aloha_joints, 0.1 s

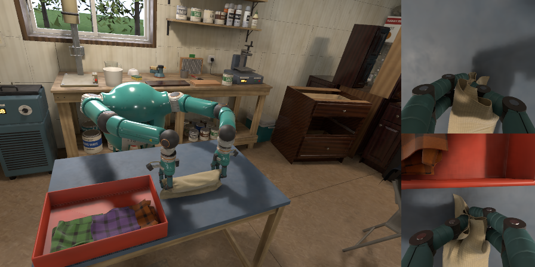R joints 129 22 -79 39 99 -95 -136, 632 22 51, -5 -1 -100, -100 -3 5, 0, tips 0 -6 142, 12 9 145, -12 9 145. L joints 117 62 -74 67 -83 97 32, 634 270 51, -5 0 -100, 100 2 -5, 0, tips 0 5 142, 12 -7 145, -12 -8 145. Torso joints 323. Base. Camera 1322 -199 689, -79 40 -46, 40 91 11
[2.045, 1.087, -1.292, 1.163, -1.452, 1.688, 0.567, 0.00, 0.000, 0.005, 0.142, 0.012, -0.007, 0.145, -0.012, -0.008, 0.145, 2.247, 0.378, -1.385, 0.687, 1.726, -1.664, -2.371, 0.00, 0.000, -0.006, 0.142, 0.012, 0.009, 0.145, -0.012, 0.009, 0.145, 0.323, 0.000, 0.000, 0.000]

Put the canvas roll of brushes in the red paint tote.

[2.060, 1.082, -1.292, 1.149, -1.446, 1.718, 0.563, 0.00, 0.000, -0.009, 0.134, 0.012, 0.006, 0.138, -0.012, 0.006, 0.139, 2.256, 0.379, -1.378, 0.679, 1.733, -1.680, -2.376, 0.00, 0.000, 0.009, 0.134, 0.012, -0.005, 0.139, -0.012, -0.004, 0.139, 0.323, 0.000, 0.000, 0.000]
